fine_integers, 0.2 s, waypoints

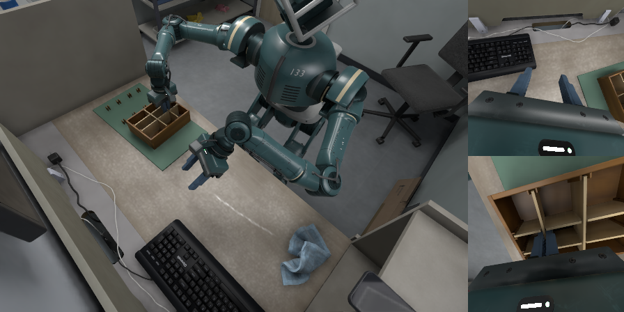R 375 -344 59, 0 0 -100, 100 3 0, 3. L 578 29 218, 56 -29 -77, -46 -89 0, 55. Base. Camera 767 301 812, -46 -32 -83, -65 76 6
37488,-34384,5884,21794,22551,4,309,57779,2909,21827,27346,-6628,9806,5485,0,0,0

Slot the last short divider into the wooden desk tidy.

37490,-34382,5683,21815,22575,-77,1644,57852,2857,21878,27355,-6634,9790,5485,6,-4,-3
